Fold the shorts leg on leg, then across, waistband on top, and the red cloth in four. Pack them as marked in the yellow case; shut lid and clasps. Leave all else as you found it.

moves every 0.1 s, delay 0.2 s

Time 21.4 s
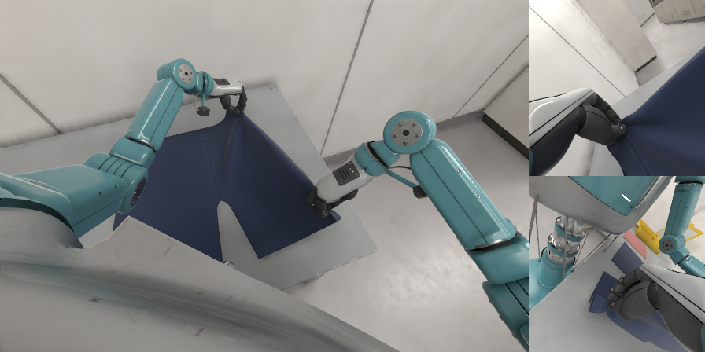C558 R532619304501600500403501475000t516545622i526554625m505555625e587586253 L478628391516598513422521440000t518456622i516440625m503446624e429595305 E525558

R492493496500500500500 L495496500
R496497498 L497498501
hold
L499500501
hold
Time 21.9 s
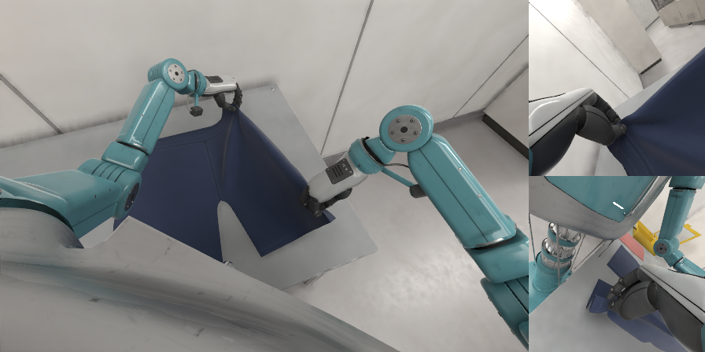C558 R528615303500600500403500475000t516545622i526554625m505555625e586586254 L476626390519597516423525441000t518456622i516440625m503446624e427596303 E525558

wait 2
B499501500
B495506498
B487513496
B479522493
B473529490
B467535488
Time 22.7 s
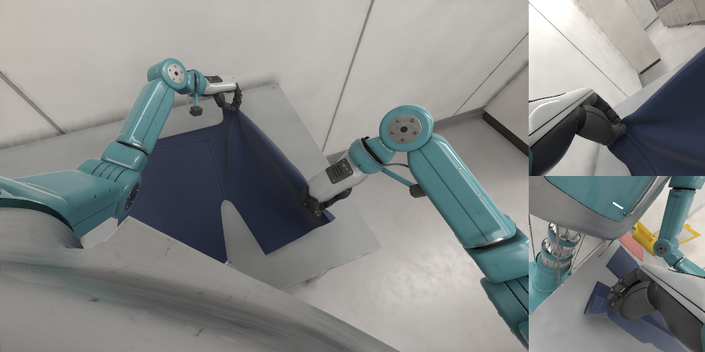C558 R528615303500600500403500475000t516545622i526554625m505555625e588586255 L476626390519597516423524441000t518456622i516440625m503446624e429595304 E525558

B463541487
B459545485
R499500499 B457547484
B457547484
B458546485
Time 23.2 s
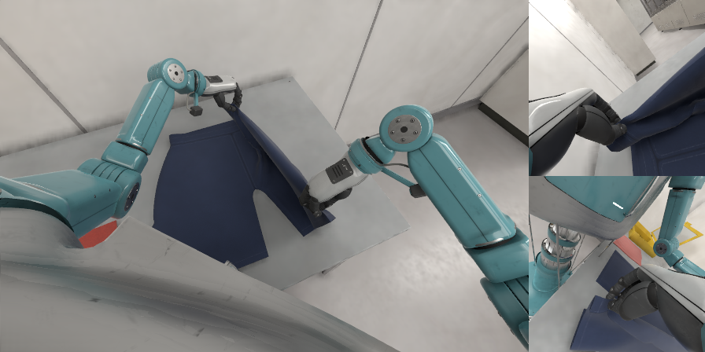C558 R528615303500600500403500475000t516545622i526554625m505555625e586586254 L476626390519597516423525441000t518456622i516440625m503446624e427596303 E525558

B459544486
B463540487
L500500501 B468535488
B473529490
B480521492
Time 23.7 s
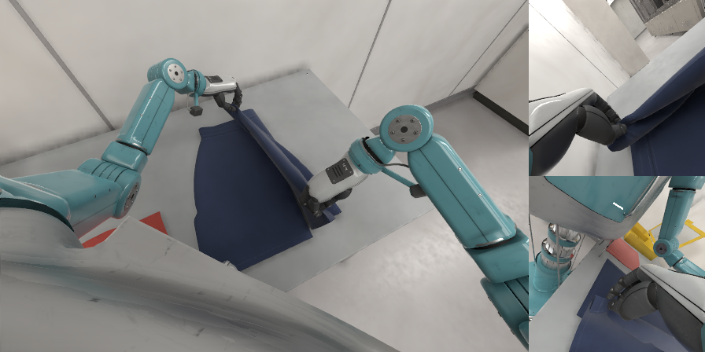C558 R528615303500600500403501475000t516545622i526554625m505555625e588586255 L476626391519597516423525441000t518456622i516440625m503446623e429595304 E525558

B487513495
L501500501500499500500 B495506498
hold
hold
hold
